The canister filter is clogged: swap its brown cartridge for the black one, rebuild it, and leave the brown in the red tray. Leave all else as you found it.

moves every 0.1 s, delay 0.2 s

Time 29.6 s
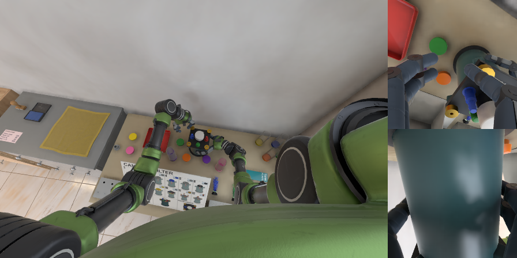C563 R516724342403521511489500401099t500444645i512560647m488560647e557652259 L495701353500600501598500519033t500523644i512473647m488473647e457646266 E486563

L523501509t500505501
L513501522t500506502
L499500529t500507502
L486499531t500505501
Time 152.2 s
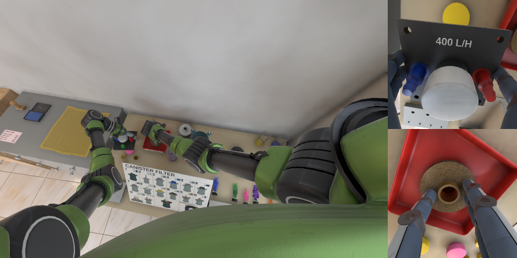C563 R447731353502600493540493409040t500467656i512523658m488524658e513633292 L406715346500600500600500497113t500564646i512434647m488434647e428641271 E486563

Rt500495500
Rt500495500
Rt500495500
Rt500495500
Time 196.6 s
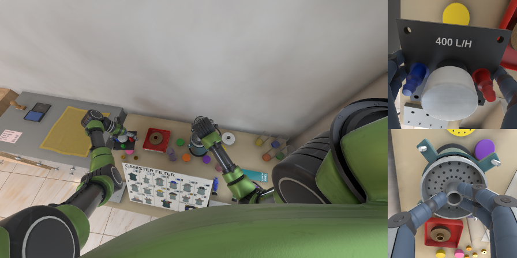C563 R516698341499600499506499400014t500485645i512515646m488516646e561651250 L406715346500600500600500497113t500564646i512434647m488434647e428641272 E486563

R501500499500500501500
hold
R501501500
R501501500
R501502500
R500504499
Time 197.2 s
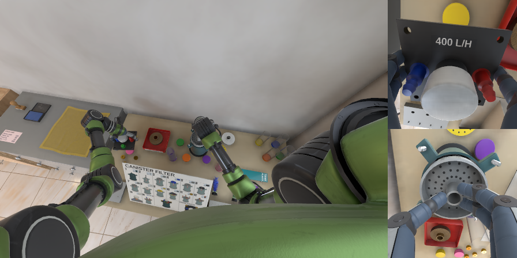C563 R516699341498600499506499400014t500485645i512515646m488516646e561651250 L406715346500600500600500497113t500564646i512434647m488434647e428641272 E486563

R500506499
R500507499
R501507499
R501507499
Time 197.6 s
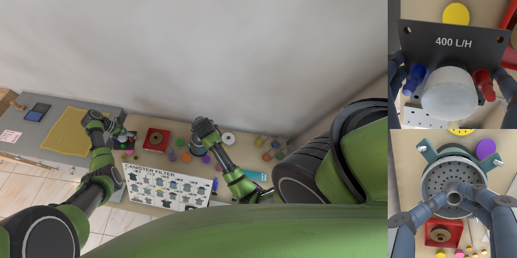C563 R516700341498600499506499400014t500485645i512515646m488516646e561651250 L406715346500600500600500497113t500564646i512434647m488434647e428641272 E486563

R501507499
R501507499
R501507499
R501507499
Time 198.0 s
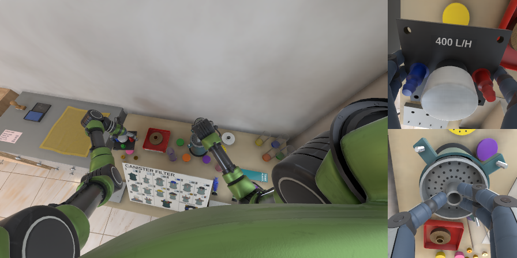C563 R516703341498600499506499400014t500485645i512515646m488516646e561651250 L406715346500600500600500497113t500564646i512434647m488434647e428641272 E486563

R501507499
R501507499
R501507499
R501507499
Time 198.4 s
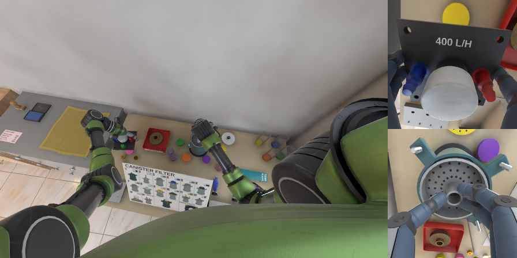C563 R516705341498600499505499400014t500485645i512515646m488516646e561651249 L406715346500600500600500497113t500564646i512434647m488434647e428641272 E486563

R500507499
R500507499
R500507499
R501507499
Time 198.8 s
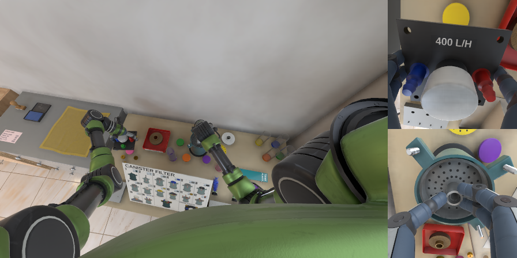C563 R516708341498600499506499400014t500485645i512515646m488516646e561651249 L406715346500600500600500497113t500564646i512434647m488434647e428641272 E486563

R501507499
R501507499
R501505499
hold
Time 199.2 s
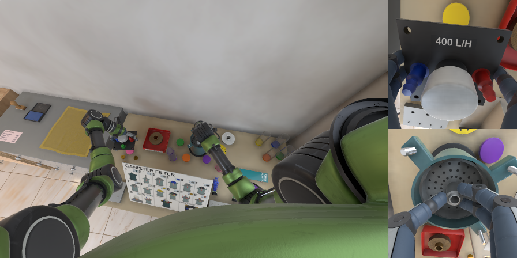C563 R516710341498600499506499400014t500485645i512515646m488516646e561651249 L406715346500600500600500497113t500564646i512434647m488434647e428641272 E486563

R501501499
hold
hold
hold
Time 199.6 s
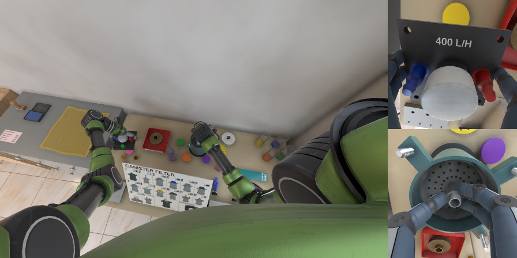C563 R516711341498600499506499400014t500485645i512515646m488516646e561651249 L406715346500600500600500497113t500564646i512434647m488434647e428641272 E486563

Rt500505498i500496499m500496499
R501498499t500501500i500499500m500499500
Rt500498500i500502500m500501500
R501496499t500497500i500503500m500503500
R501492499t500496500i500504500m500504500
R501485499t500492500i500508500m500508500
